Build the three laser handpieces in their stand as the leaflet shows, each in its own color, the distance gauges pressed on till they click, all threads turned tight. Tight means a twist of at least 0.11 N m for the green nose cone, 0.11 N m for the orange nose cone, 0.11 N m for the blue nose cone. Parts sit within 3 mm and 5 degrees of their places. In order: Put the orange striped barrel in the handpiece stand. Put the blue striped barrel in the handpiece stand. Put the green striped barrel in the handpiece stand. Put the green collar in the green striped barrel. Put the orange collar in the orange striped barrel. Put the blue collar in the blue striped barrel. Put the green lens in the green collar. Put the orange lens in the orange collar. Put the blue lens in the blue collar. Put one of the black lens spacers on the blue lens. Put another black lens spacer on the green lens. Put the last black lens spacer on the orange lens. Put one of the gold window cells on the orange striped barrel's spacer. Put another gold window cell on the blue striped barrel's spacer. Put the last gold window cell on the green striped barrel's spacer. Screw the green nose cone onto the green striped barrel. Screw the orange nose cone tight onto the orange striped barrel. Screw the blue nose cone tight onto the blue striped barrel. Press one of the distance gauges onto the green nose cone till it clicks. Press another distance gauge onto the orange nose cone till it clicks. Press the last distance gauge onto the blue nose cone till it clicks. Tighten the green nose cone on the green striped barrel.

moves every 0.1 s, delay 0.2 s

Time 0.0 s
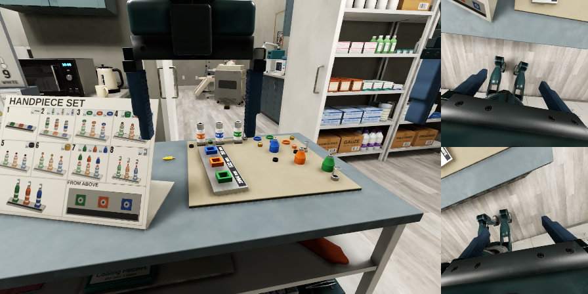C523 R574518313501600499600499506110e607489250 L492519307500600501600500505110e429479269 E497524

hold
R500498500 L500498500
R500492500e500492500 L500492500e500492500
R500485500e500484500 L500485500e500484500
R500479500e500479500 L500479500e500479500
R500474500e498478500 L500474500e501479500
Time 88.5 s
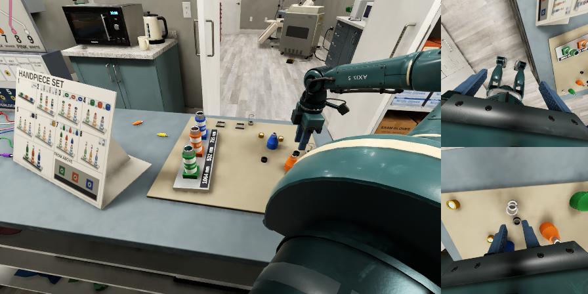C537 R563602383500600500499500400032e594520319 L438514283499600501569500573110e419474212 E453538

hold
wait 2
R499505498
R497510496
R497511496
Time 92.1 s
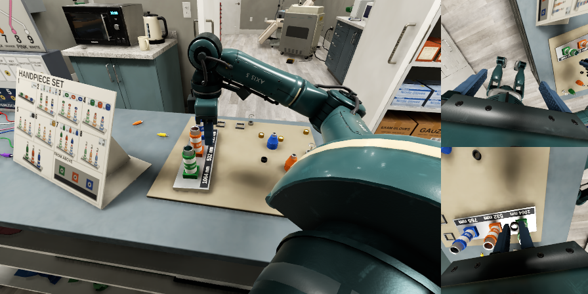C537 R489578358500600500499500400019e557551347 L438514283499600501569500573110e420474212 E453538

R487497496e490491503
hold
hold
hold
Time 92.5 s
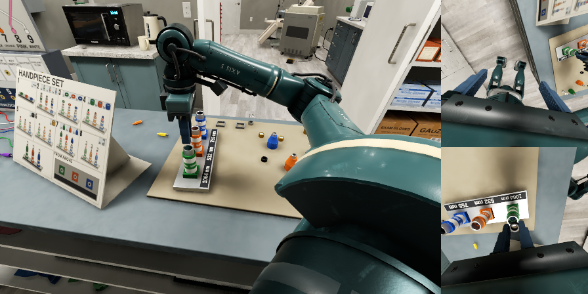C537 R477574355500600500500500400019e547546351 L438513283499600501569500573110e420474212 E453538

R501505502
R502510504e504498499
R502514503e506496499
R501514502
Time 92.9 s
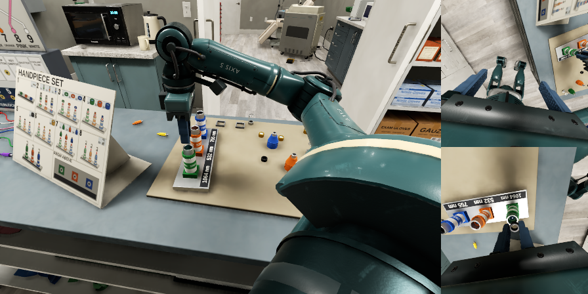C537 R477574355500600500500500400019e548546351 L438513283499600501569500573110e420474212 E453538

R500511501
R500508500
hold
hold
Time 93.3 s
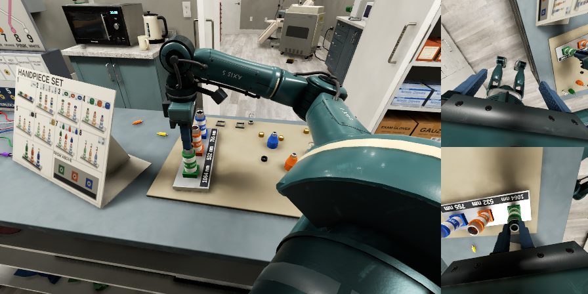C537 R478580356500600500500500400019e550545350 L438513283499600501569500573110e420474212 E453538

R500500500
hold
R500500500500500500510
hold
hold
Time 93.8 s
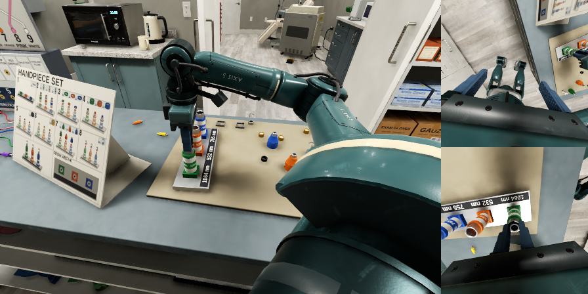C537 R478581356500600500500500400019e550546350 L438513283499600501569500573110e420474212 E453538

hold
R500499500
R501494501
R505490502
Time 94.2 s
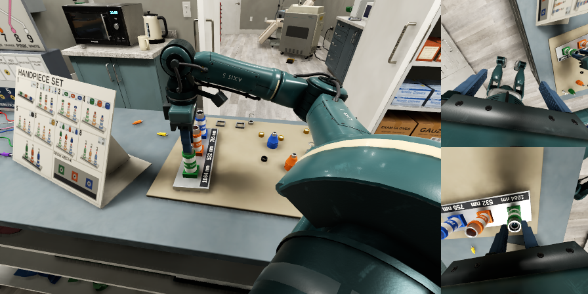C537 R478581356500600500499500400029e550546350 L438513283499600501569500573110e420474212 E453538

R519493506500499500500
R533500511
R541508514500499500500
R543515514
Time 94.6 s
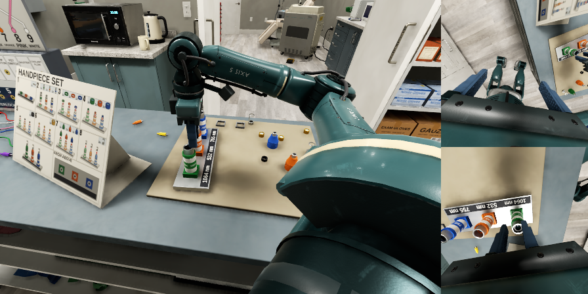C537 R484578358500600500500500400029e553545349 L438513283499600501569500573110e420474212 E453538

R544519515500499499500
R544519515500498499503
R544519515
R543519515501499500500
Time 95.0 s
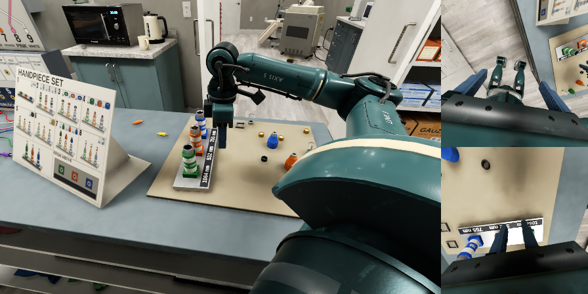C537 R502585364500600500502500400029e571543343 L438513283499600501569500573110e420474212 E453538

R543520515501499500500
R544521515500499500500
R540521513500499500500
R534521511500499500500
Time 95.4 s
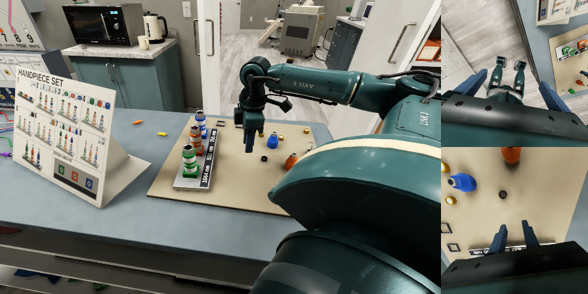C537 R521594370500600500504500400032e585539333 L438513283499600501569500573110e420474212 E453538

R523517508500499500500
R512513504
R504507501
hold
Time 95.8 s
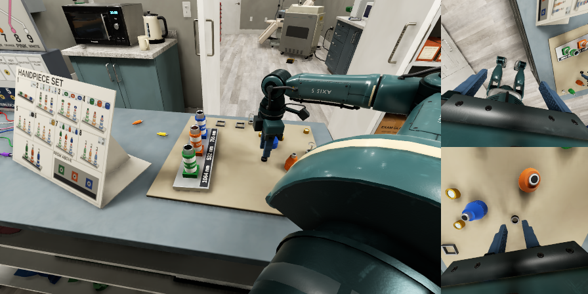C537 R534602374500600500505500400032e591535327 L438513283499600501569500573110e420474212 E453538

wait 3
R499500500
R498500501
hold
R500500500
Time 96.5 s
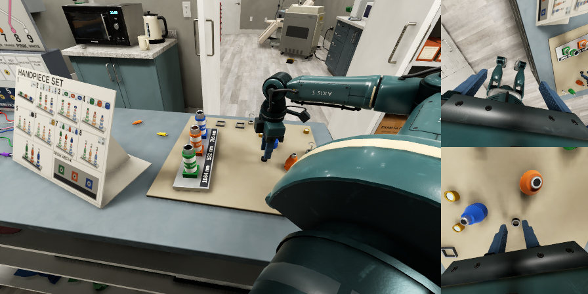C537 R534603374500600500505500400032e591535327 L438513283499600501569500573110e420474212 E453538

hold
hold
R500505499
R499510498
R499512497
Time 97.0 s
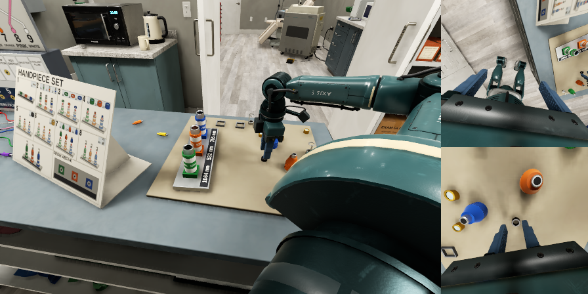C537 R534603375500600500505500400032e591535327 L438513283499600501569500573110e420474212 E453538

R500511498
hold
hold
R500500500
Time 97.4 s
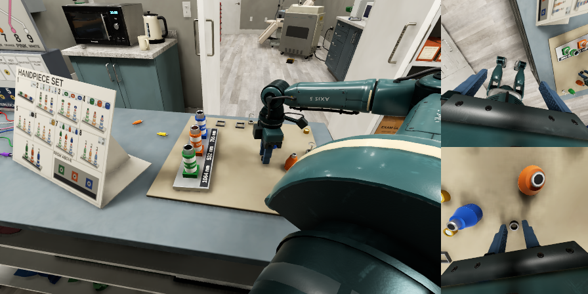C537 R534608374500600500505500400032e590535327 L438513283499600501569500573110e420474212 E453538

R500500500500500500482
hold
hold
hold
hold
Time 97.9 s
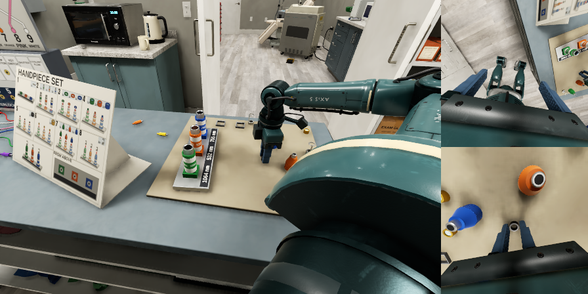C537 R534608374500600500505500400019e590535327 L438513283499600501569500573110e420474212 E453538

hold
R498497500500500500494
R494492501500499500500
R484484502500498500500
R471478502500497500500
R460474503500495500500
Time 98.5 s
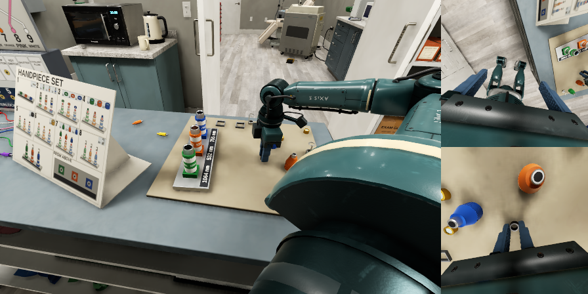C537 R533606374500600500506500400019e590536328 L438513283499600501569500573110e420474212 E453538

R455472504500494500500e471512525
R452471503500494500500e465512526
R453472503500495500500e462510525
R452472504500495500500e457508524
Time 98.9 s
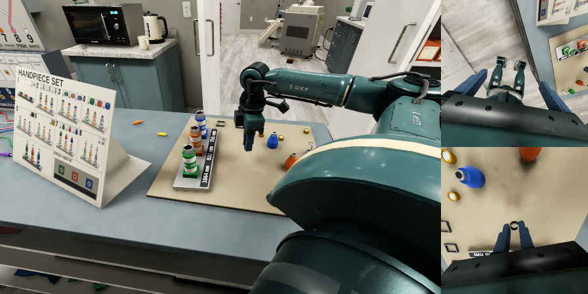C537 R520597375500600500512500401019e581541336 L438513283499600501569500573110e420473212 E453538

R452472504500494500500
R453473503500494500500
R455474503500495500500
R463480503500496500500
